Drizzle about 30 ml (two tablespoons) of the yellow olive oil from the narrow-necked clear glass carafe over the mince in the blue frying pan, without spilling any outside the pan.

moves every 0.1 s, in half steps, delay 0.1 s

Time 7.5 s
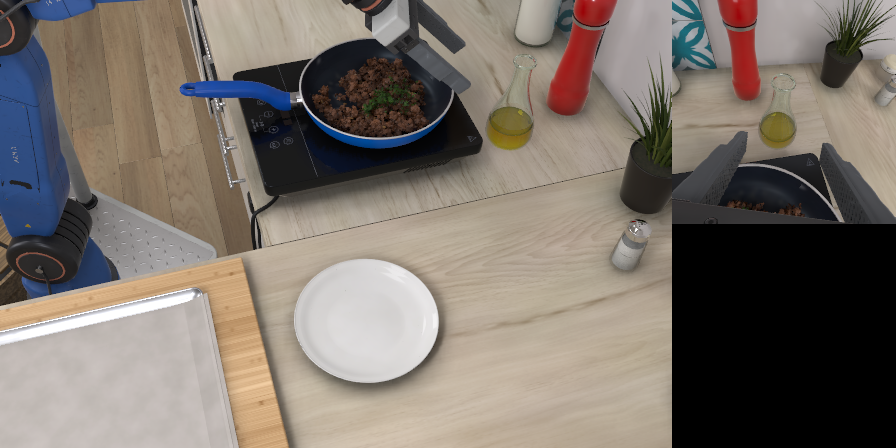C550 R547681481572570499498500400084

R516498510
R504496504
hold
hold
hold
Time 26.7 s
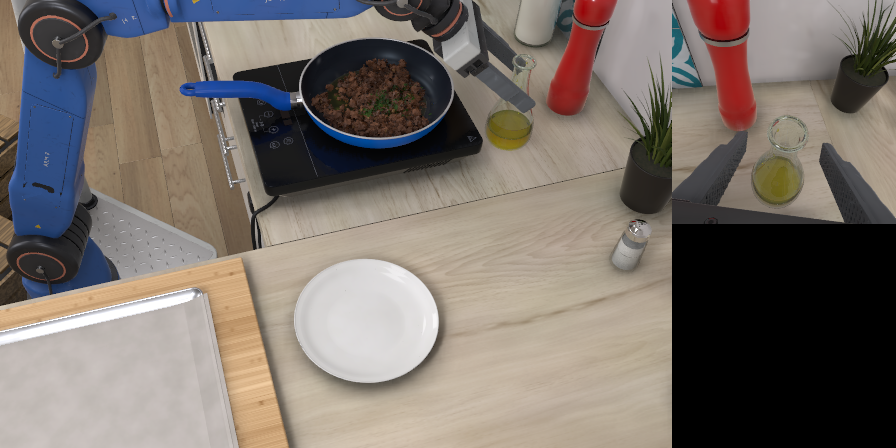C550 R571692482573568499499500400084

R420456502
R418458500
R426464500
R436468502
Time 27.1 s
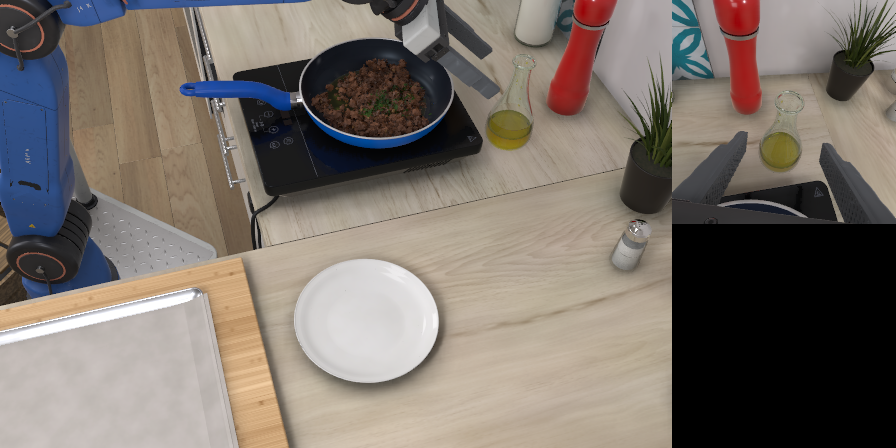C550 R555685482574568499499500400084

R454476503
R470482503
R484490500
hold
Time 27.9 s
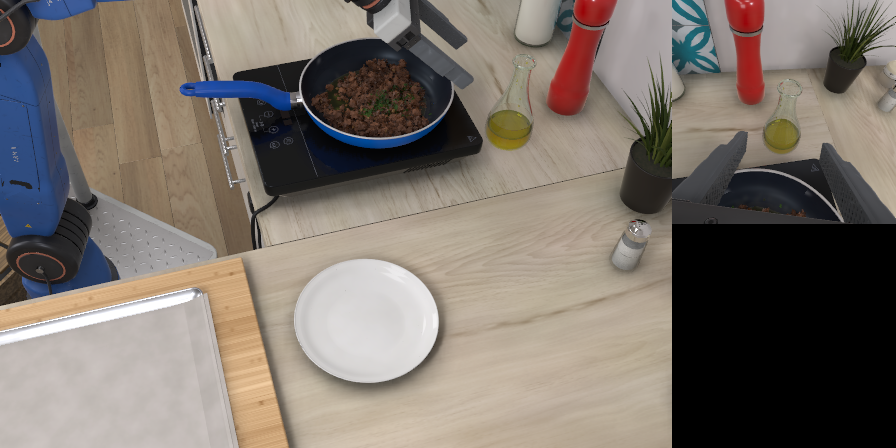C550 R547681482573568499499500400084

hold
hold
hold
hold
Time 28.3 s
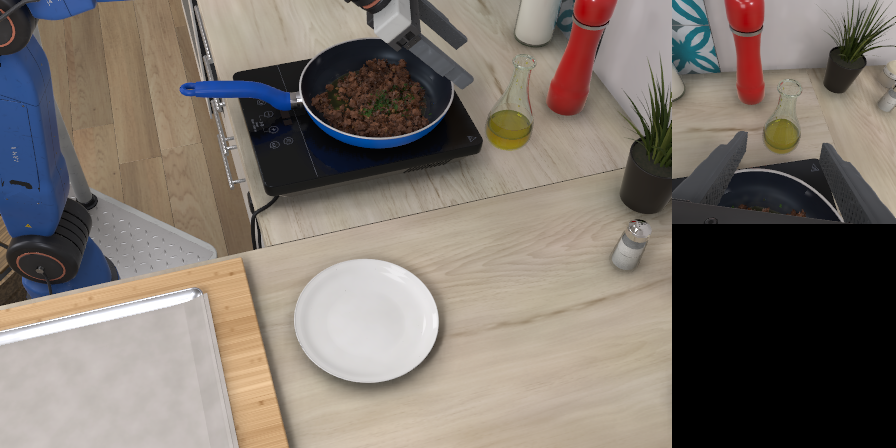C550 R547681482573568499499500400084

hold
hold
hold
hold
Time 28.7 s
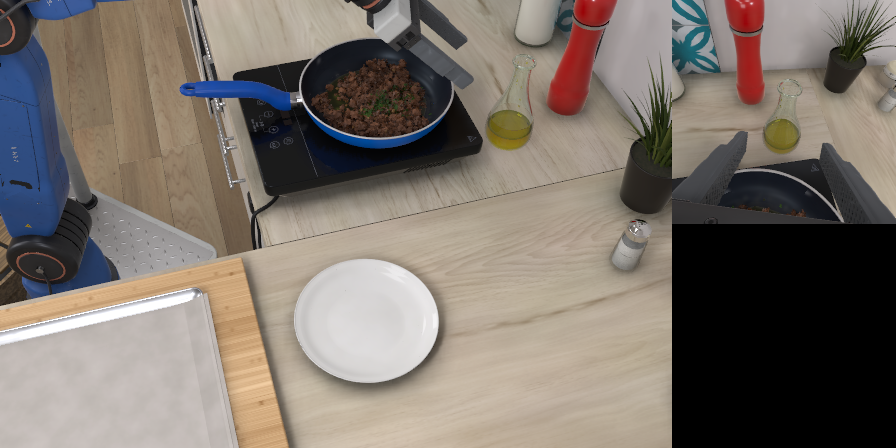C550 R547681482573568499499500400084

hold
hold
hold
hold
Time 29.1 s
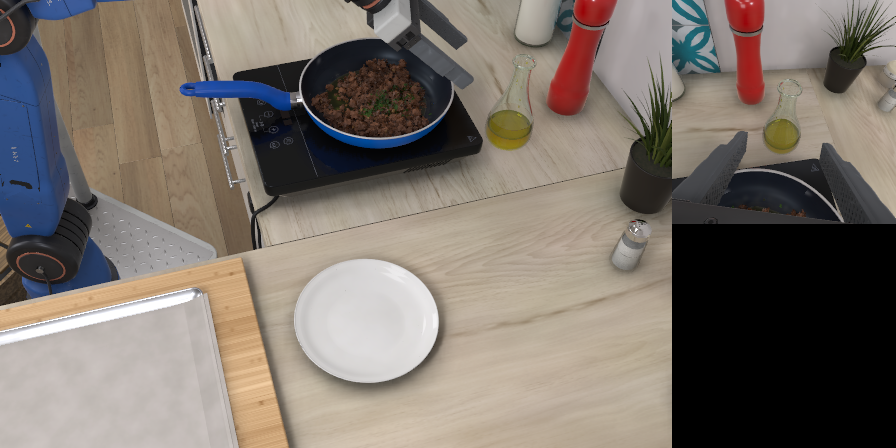C550 R547681482573568499499500400084

hold
hold
hold
hold
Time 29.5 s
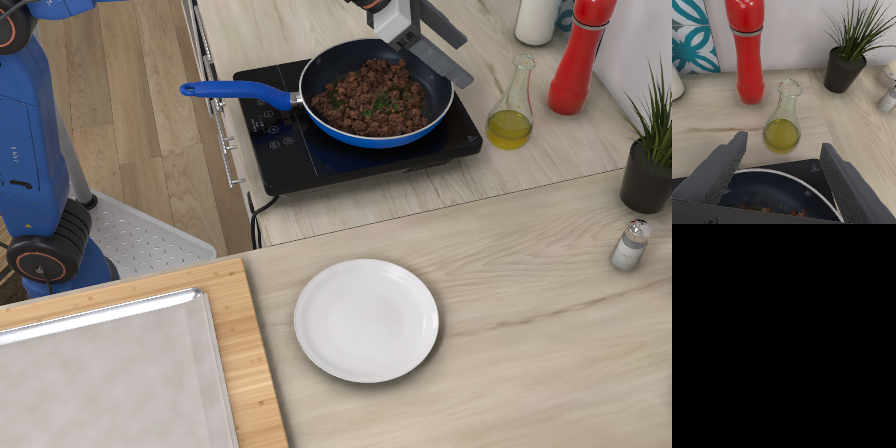C550 R547681482573568499499500400084

hold
hold
hold
hold
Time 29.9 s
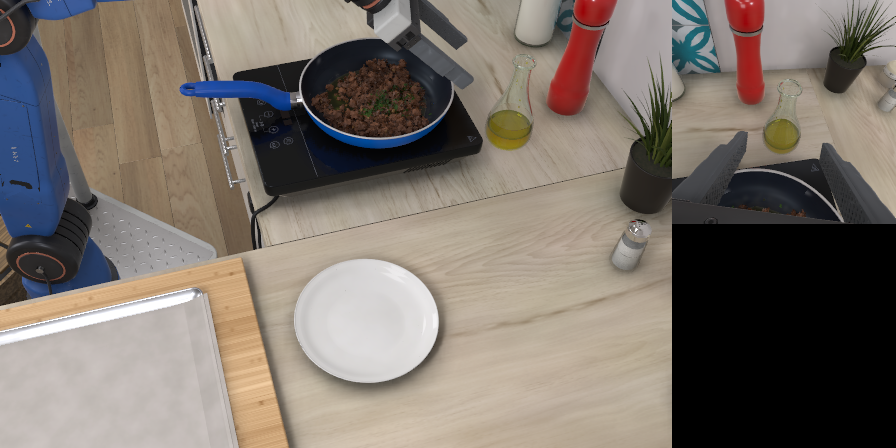C550 R547681482573568499499500400084

hold
hold
hold
hold
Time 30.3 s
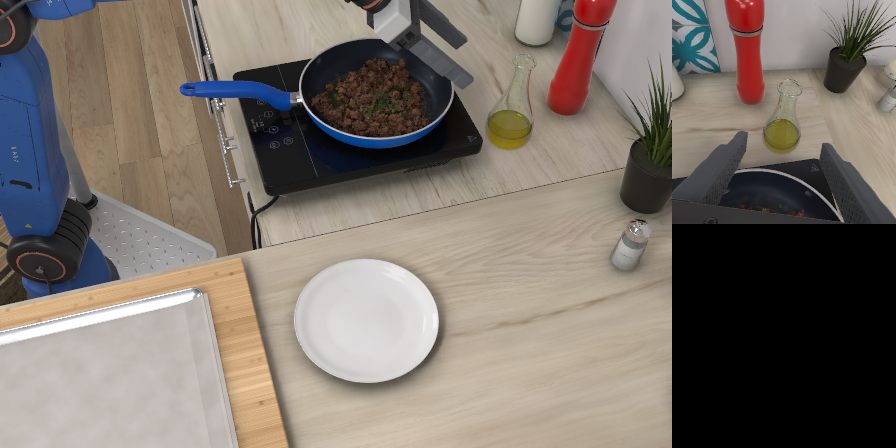C550 R547681482573568499499500400084

hold
hold
hold
hold
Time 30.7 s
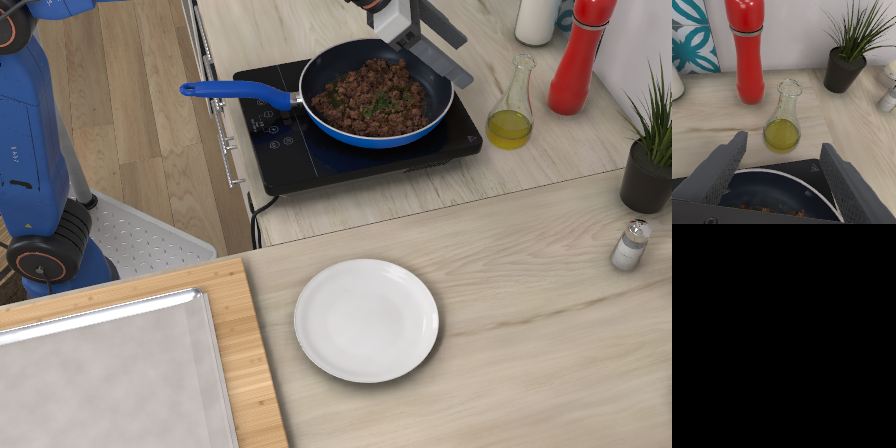C550 R547681482573568499499500400084

hold
hold
hold
hold
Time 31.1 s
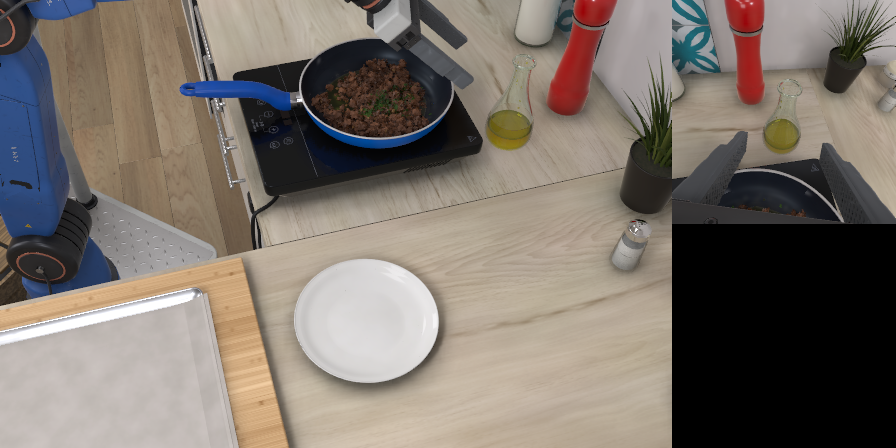C550 R547681482573568499499500400084

hold
hold
hold
hold
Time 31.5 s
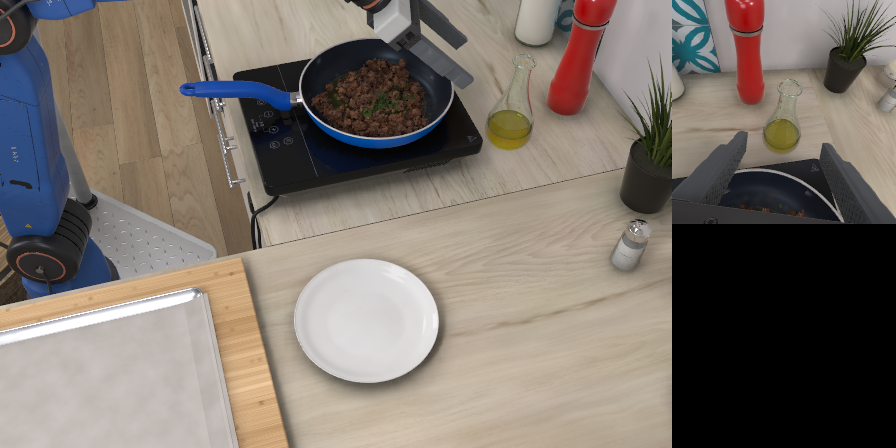C550 R547681482573568499499500400084

hold
hold
hold
hold
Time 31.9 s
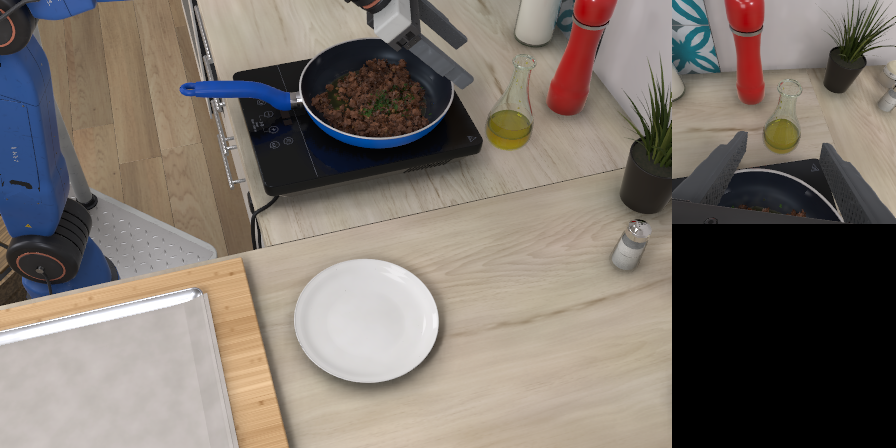C550 R547681482573568499499500400084

hold
hold
hold
hold
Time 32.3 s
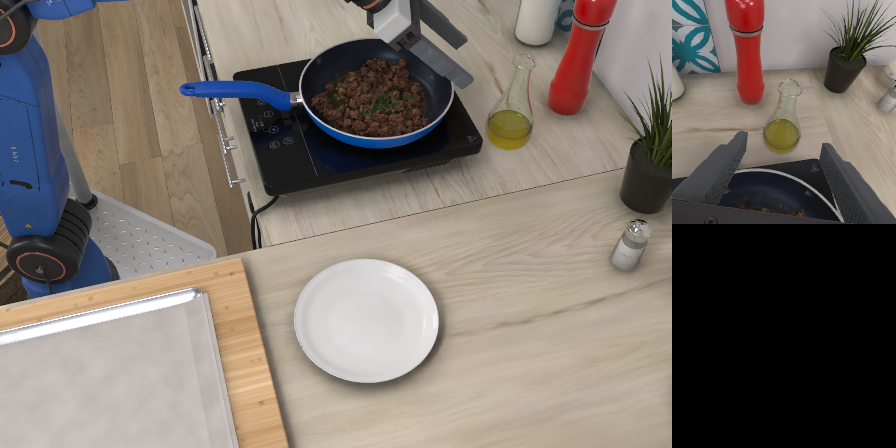C550 R547681482573568499499500400084

hold
hold
hold
hold
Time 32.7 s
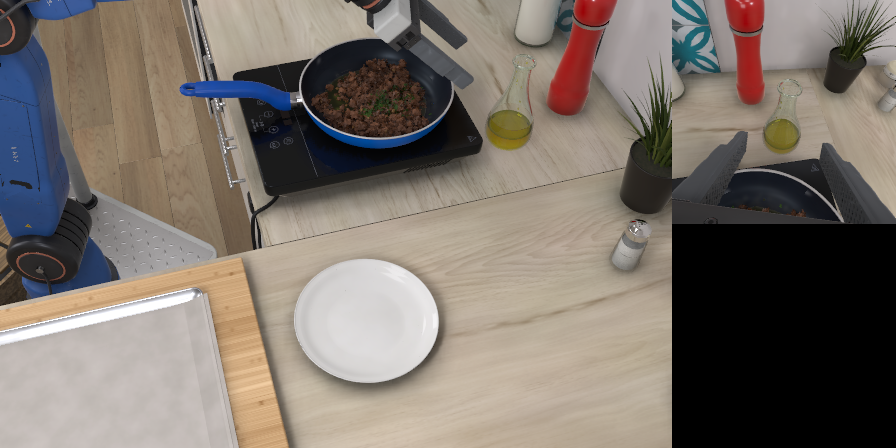C550 R547681482573568499499500400084

hold
hold
hold
hold
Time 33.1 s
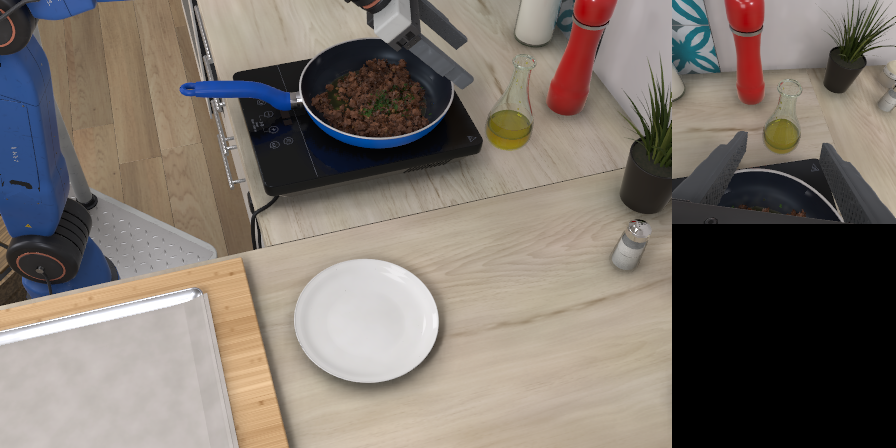C550 R547681482573568499499500400084

hold
hold
hold
hold
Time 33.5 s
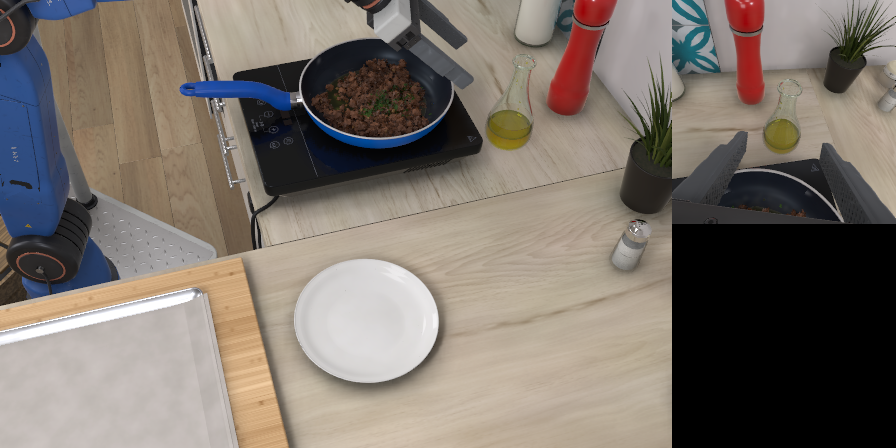C550 R547681482573568499499500400084

hold
hold
hold
hold
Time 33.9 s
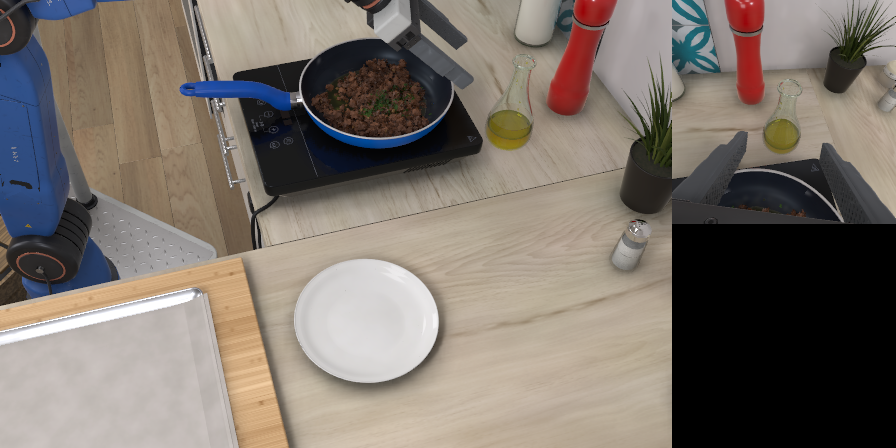C550 R547681482573568499499500400084

hold
hold
hold
hold
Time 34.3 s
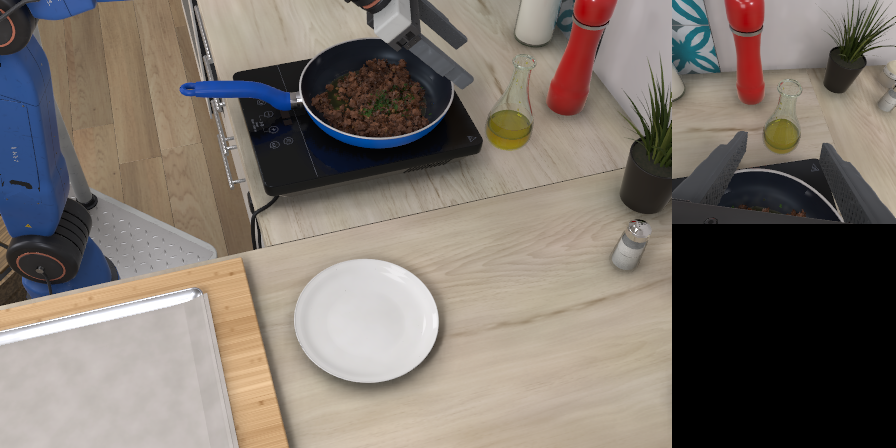C550 R547681482573568499499500400084

hold
hold
hold
hold
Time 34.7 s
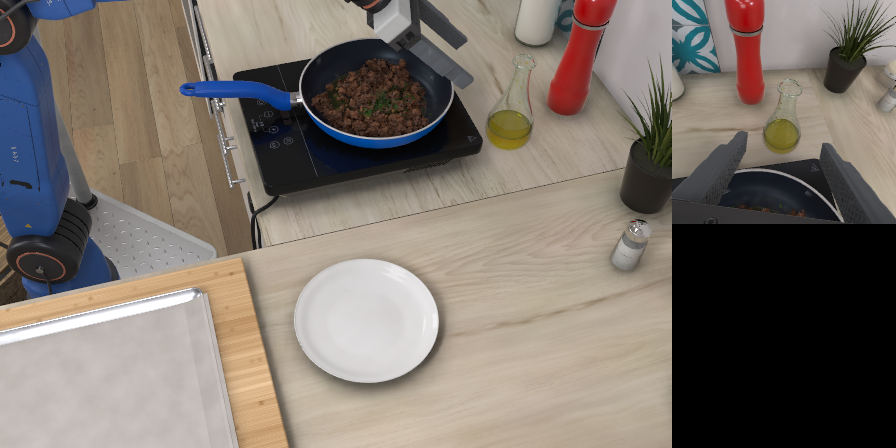C550 R547681482573568499499500400084

hold
hold
hold
hold
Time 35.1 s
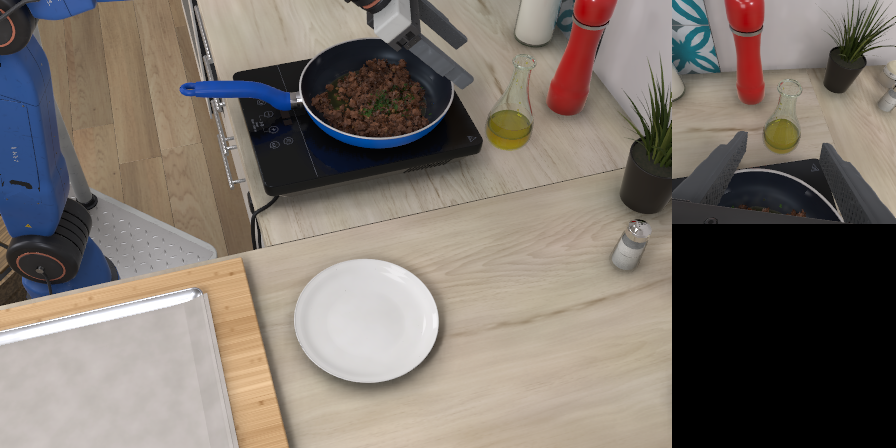C550 R547681482573568499499500400084

hold
hold
hold
hold
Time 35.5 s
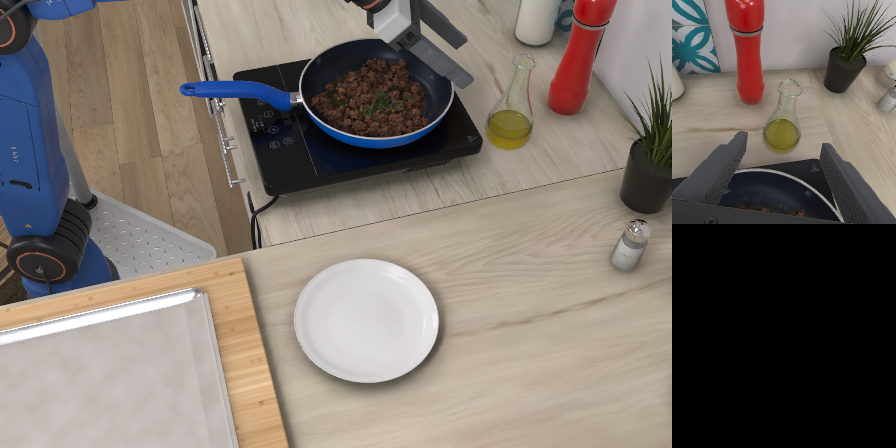C550 R547681482573568499499500400084

hold
hold
hold
hold
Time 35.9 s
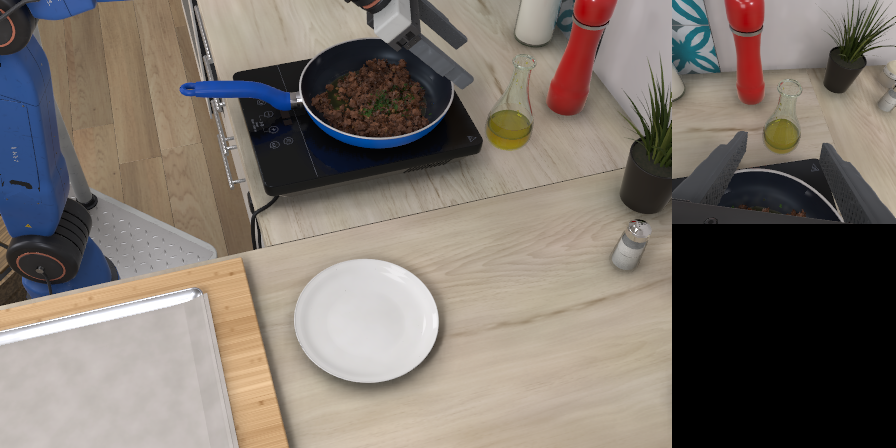C550 R547681482573568499499500400084

hold
hold
hold
hold
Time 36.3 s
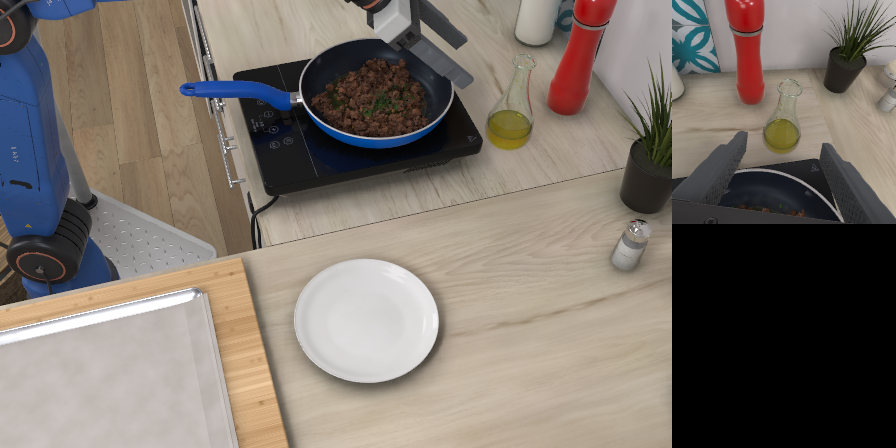C550 R547681482573568499499500400084

hold
hold
hold
hold
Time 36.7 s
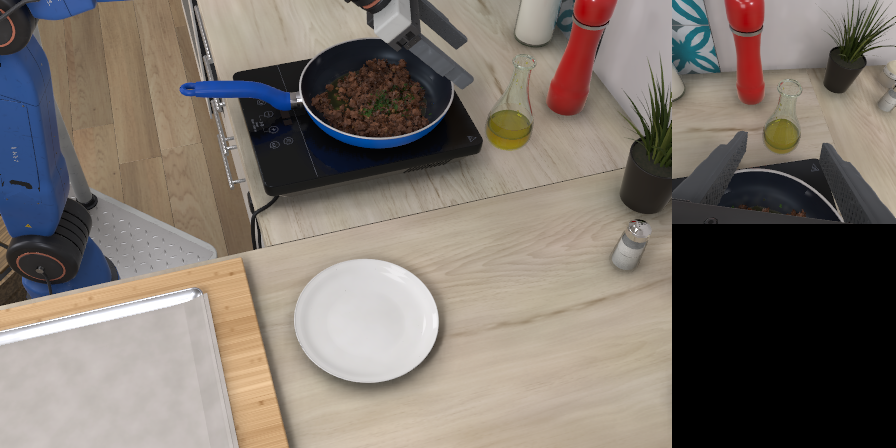C550 R547681482573568499499500400084

hold
hold
hold
hold
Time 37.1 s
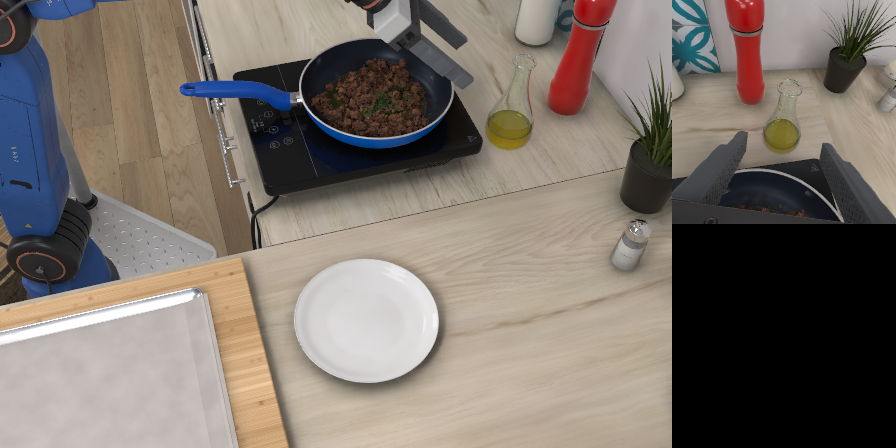C550 R547681482573568499499500400084

hold
hold
hold
hold
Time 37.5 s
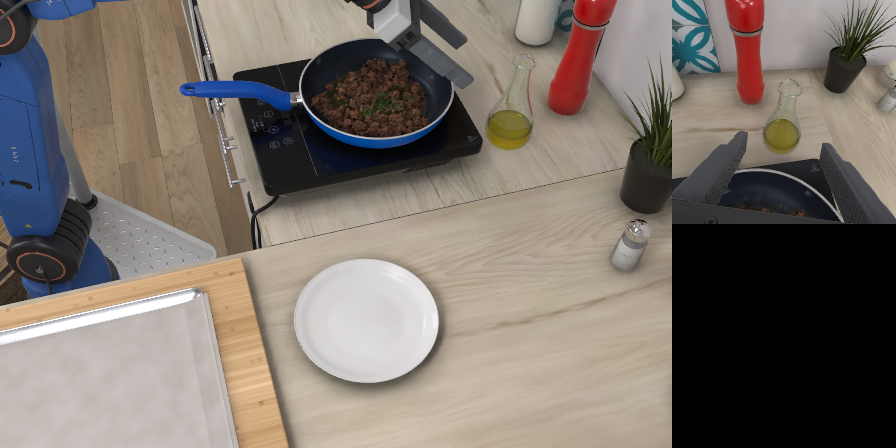C550 R547681482573568499499500400084

hold
hold
hold
hold
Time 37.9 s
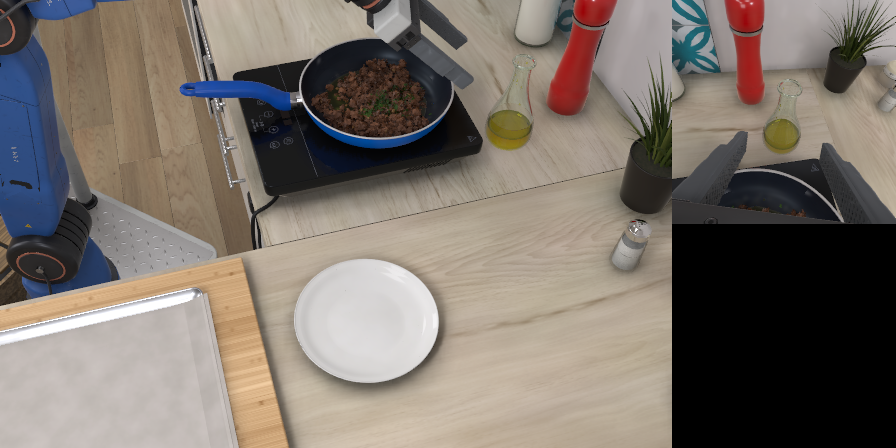C550 R547681482573568499499500400084

hold
hold
hold
hold
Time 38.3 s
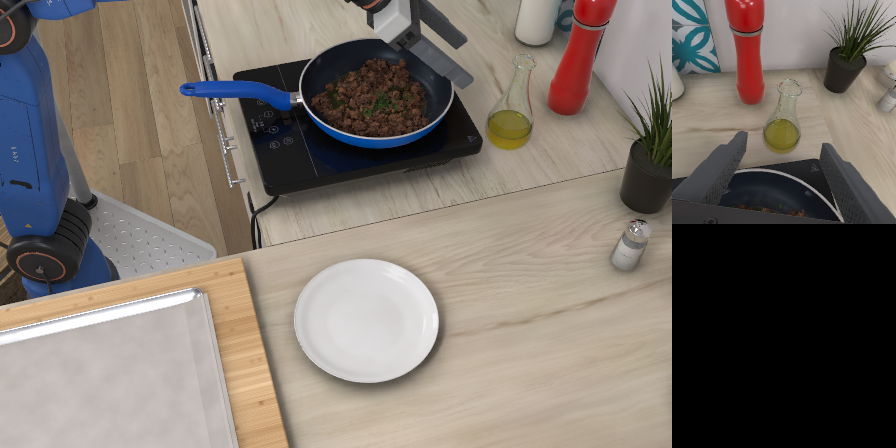C550 R547681482573568499499500400084

hold
hold
hold
hold
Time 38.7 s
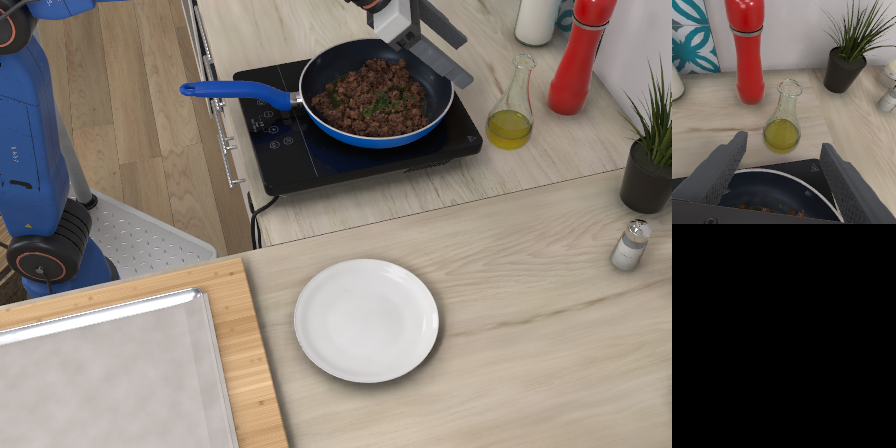C550 R547681482573568499499500400084

hold
hold
hold
hold
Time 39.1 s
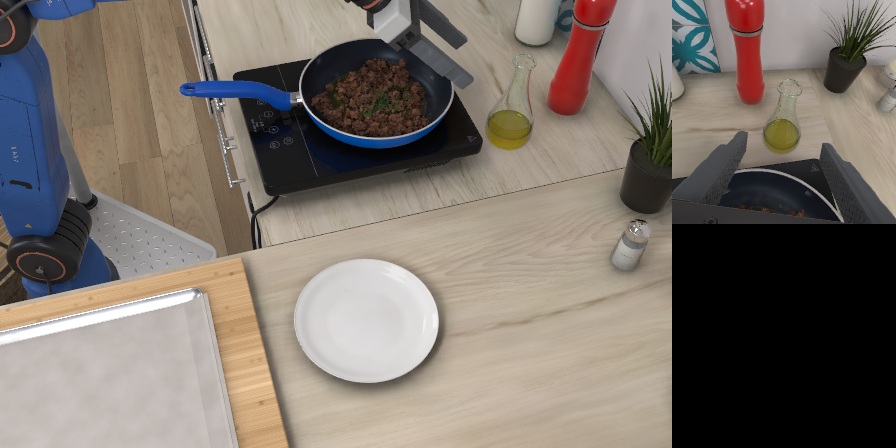C550 R547681482573568499499500400084

hold
hold
hold
hold
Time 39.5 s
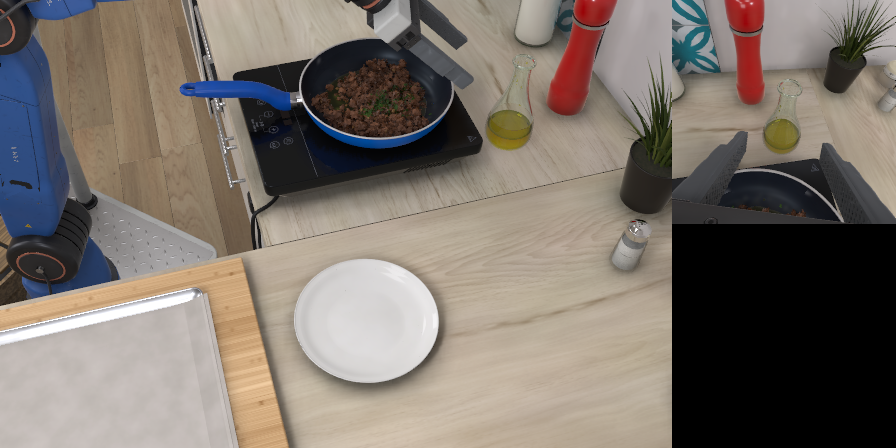C550 R547681482573568499499500400084

hold
hold
hold
hold
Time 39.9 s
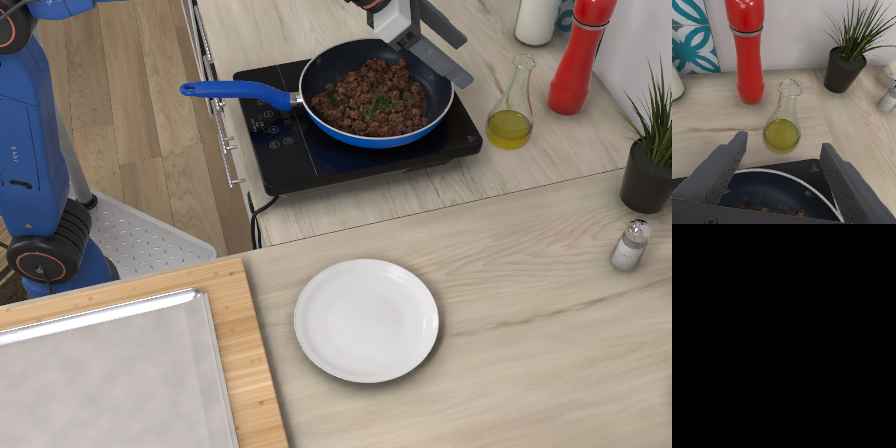C550 R547681482573568499499500400084

hold
hold
hold
hold
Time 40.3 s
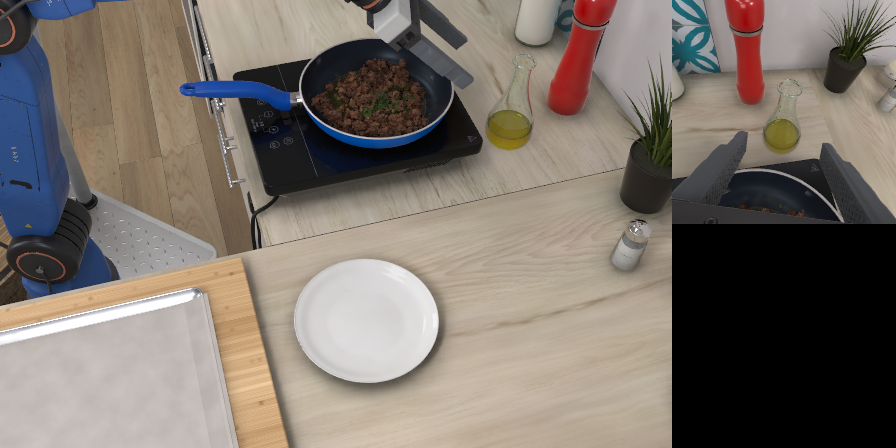C550 R547681482573568499499500400084

hold
hold
hold
hold
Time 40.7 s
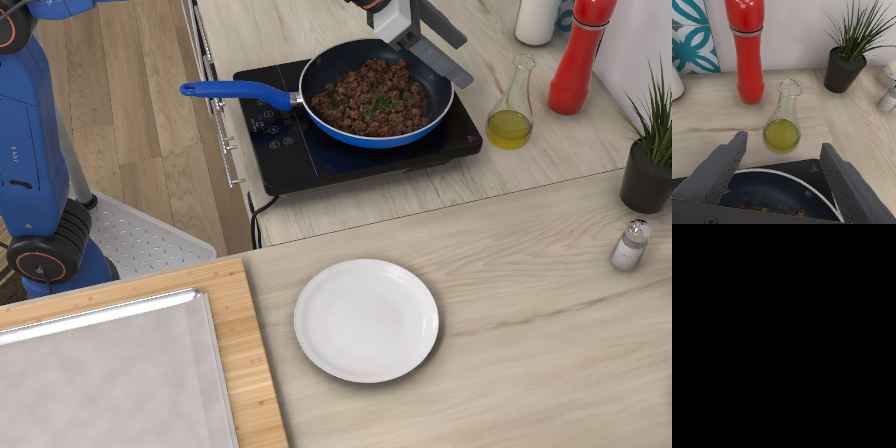C550 R547681482573568499499500400084

hold
hold
hold
hold
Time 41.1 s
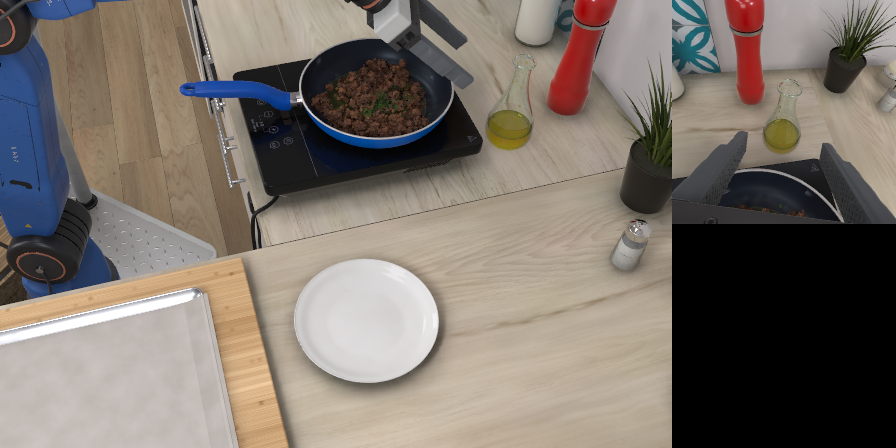C550 R547681482573568499499500400084

hold
hold
hold
hold
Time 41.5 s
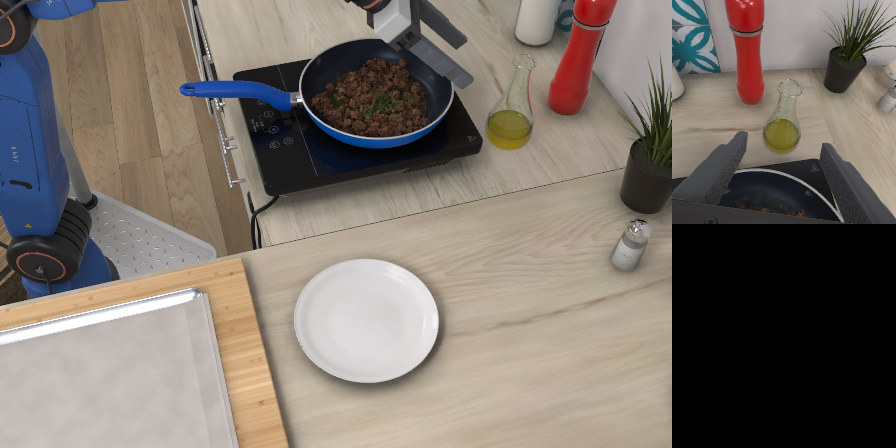C550 R547681482573568499499500400084

hold
hold
hold
hold
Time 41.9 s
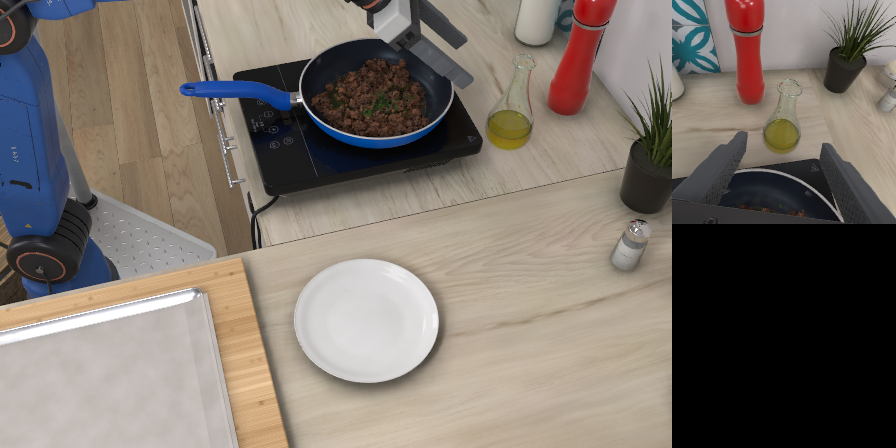C550 R547681482573568499499500400084

done
